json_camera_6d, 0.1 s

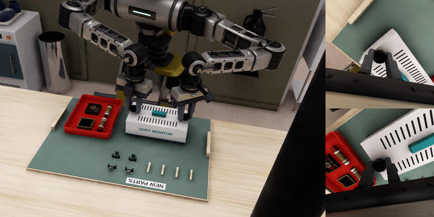R -102 -2 1089, -8 78 61, 91 32 -28, 26. L 78 27 1077, -8 78 61, -89 23 -41, 26. Camera 1614, 8 -78 -62
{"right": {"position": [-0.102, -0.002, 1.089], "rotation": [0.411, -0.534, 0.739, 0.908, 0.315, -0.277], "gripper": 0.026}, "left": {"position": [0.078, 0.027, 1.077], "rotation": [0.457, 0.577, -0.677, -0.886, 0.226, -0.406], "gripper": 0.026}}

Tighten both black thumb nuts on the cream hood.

{"right": {"position": [-0.101, -0.002, 1.089], "rotation": [0.358, -0.553, 0.752, 0.930, 0.283, -0.234], "gripper": 0.011}, "left": {"position": [0.077, 0.028, 1.077], "rotation": [0.505, 0.564, -0.653, -0.859, 0.257, -0.443], "gripper": 0.009}}
